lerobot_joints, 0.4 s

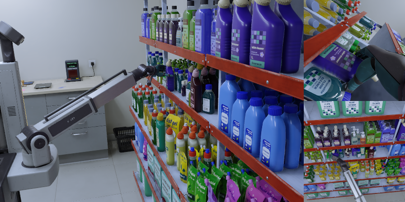R joints -24 110 282 22 -32 -104, 902 394 441, 98 -4 -21, 4 100 0, 93, tips 15 -11 122, 21 104 119, 4 107 122, -12 108 118, -29 100 99. Torso joints 513. Base. Camera 328 -1575 832, 21 94 -27, 97 -23 -4
{"j1.pos": -23.7, "j2.pos": 110.0, "j3.pos": 282.4, "j4.pos": 22.3, "j5.pos": -31.9, "j6.pos": -103.7, "grip.pos": 100, "thumb_x.pos": 15.1, "thumb_y.pos": -11.1, "thumb_z.pos": 121.8, "index_x.pos": 21.3, "index_y.pos": 104.4, "index_z.pos": 118.7, "middle_x.pos": 3.7, "middle_y.pos": 106.5, "middle_z.pos": 122.3, "ring_x.pos": -12.4, "ring_y.pos": 107.9, "ring_z.pos": 117.8, "little_x.pos": -28.6, "little_y.pos": 100.0, "little_z.pos": 99.3, "t1.pos": 513.1, "forward.pos": 0.0, "left.pos": 0.0, "turn_left.pos": 0.0}

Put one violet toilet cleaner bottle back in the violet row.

{"j1.pos": -23.7, "j2.pos": 110.0, "j3.pos": 282.4, "j4.pos": 22.3, "j5.pos": -31.9, "j6.pos": -103.7, "grip.pos": 97, "thumb_x.pos": 15.1, "thumb_y.pos": -6.4, "thumb_z.pos": 122.3, "index_x.pos": 21.0, "index_y.pos": 99.9, "index_z.pos": 120.1, "middle_x.pos": 3.7, "middle_y.pos": 96.6, "middle_z.pos": 122.6, "ring_x.pos": -12.4, "ring_y.pos": 100.4, "ring_z.pos": 119.1, "little_x.pos": -27.6, "little_y.pos": 97.0, "little_z.pos": 101.4, "t1.pos": 513.1, "forward.pos": -0.1, "left.pos": 0.1, "turn_left.pos": 0.0}
